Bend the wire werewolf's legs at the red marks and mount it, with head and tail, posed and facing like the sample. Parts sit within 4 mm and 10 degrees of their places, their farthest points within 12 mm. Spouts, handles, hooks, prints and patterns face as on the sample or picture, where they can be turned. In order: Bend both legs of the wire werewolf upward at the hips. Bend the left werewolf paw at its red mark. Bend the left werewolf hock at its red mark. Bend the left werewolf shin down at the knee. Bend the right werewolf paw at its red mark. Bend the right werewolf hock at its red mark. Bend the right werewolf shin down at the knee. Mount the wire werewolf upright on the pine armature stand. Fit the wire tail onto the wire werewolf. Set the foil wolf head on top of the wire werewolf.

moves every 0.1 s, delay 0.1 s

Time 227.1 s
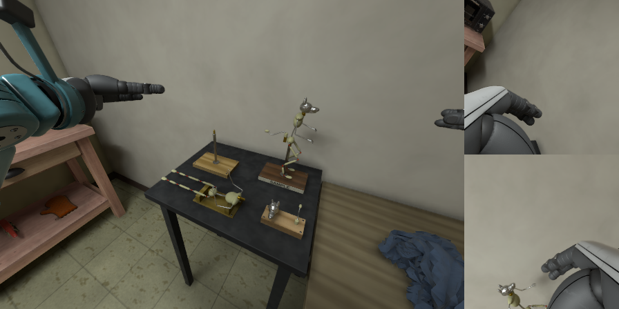C533 R582524312433511574574522564096t515488623i521606624m504606625e623578238 L456521341570514570571481432096t515512623i521394624m504394625e388560291 E510533

hold
R500497499 L500496499e510507506
R500490499e500490498 L500489499e528516514
R500484499e499484497 L500484499e542518517
R500485500e498485497 L500486500e548518514
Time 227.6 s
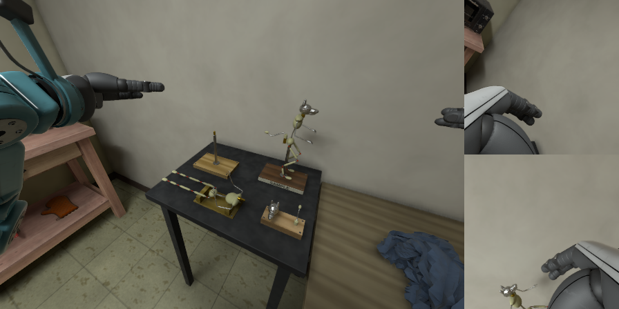C533 R582524313433511574574522564096t515488623i521606624m504606625e623578239 L456520341571514569571481432096t515512623i521394624m504394625e394565295 E510533

R500492501e498492499 L500492501e550519512
L501499502e538516509
Le518508505
L500500501
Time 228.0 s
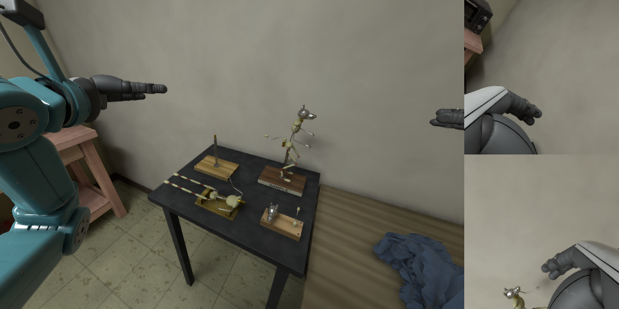C533 R582525315433511574574522564096t515488623i521606624m504606625e622578239 L456521343571514569571481432096t515512623i521394624m504394625e413577301 E510533

hold
hold
B501503500
B505510501
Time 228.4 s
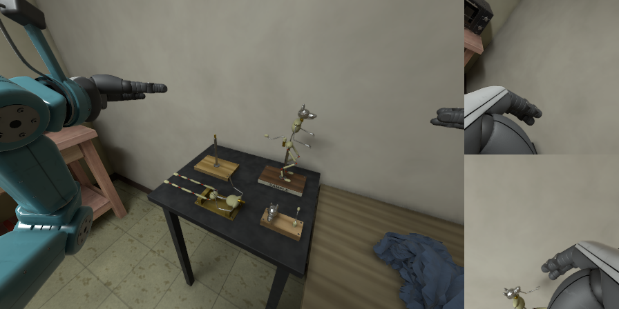C533 R582525315433511574574522564096t515488623i521606624m504606625e622578240 L456521343570514570571481432096t515512623i521394624m504394625e414577302 E510533

B510520503
B514530504
B518539505
B521547506
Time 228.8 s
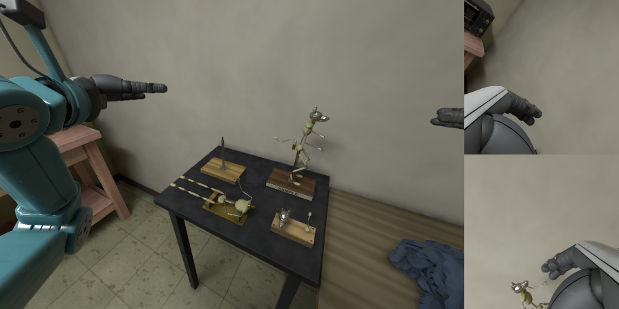C533 R582525315433511574574522564096t515488623i521606624m504606625e624578238 L456521343570514570571481432096t515512623i521394624m504394625e416577301 E510533

R499500501 B523552507
B525556507
B527558507
B527558508
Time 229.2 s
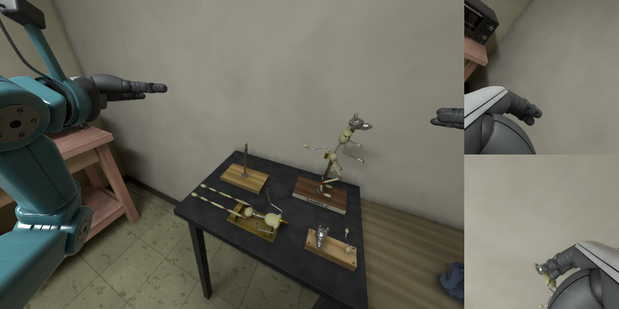C533 R582525315433511574574522564096t515488623i521606624m504606625e625578237 L456521343570514570571481432096t515512623i521394624m504394625e417577300 E510533

B526557508
B524554507
B522549506
B520543506
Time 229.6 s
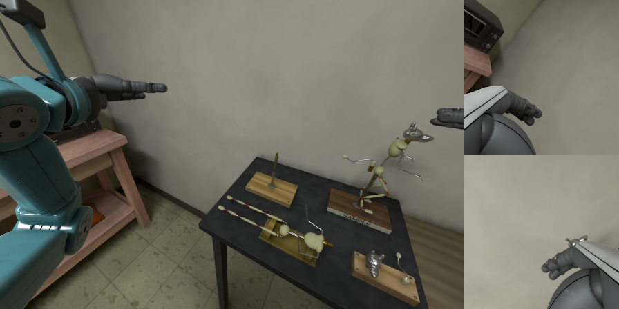C533 R582525315433511574574522564096t515488623i521606624m504606625e625578237 L456521343570514570571481432096t515512623i521394624m504394625e417577300 E510533

B516535505
B512526503
B508516502
B503507501
